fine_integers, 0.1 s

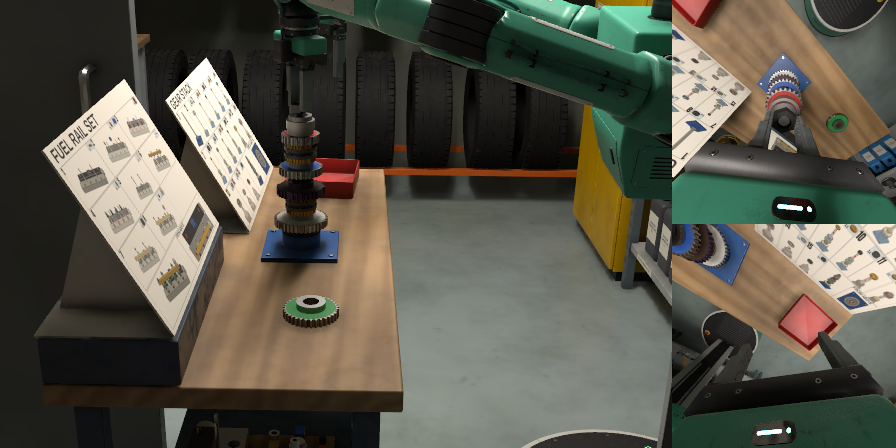R 696 -164 1174, -1 0 -100, 75 -66 0, 98. L 703 96 1162, 0 0 -100, -60 80 0, 31. Camera 492 1648 1540, 9 -93 -36, -100 -10 1
69639,-16391,117400,-28589,-12962,70,9800,70250,9588,116201,-9947,29781,-17,3134

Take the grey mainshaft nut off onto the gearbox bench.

69659,-16381,117400,-28591,-12964,68,9800,70215,9585,116079,-16855,26499,5,0
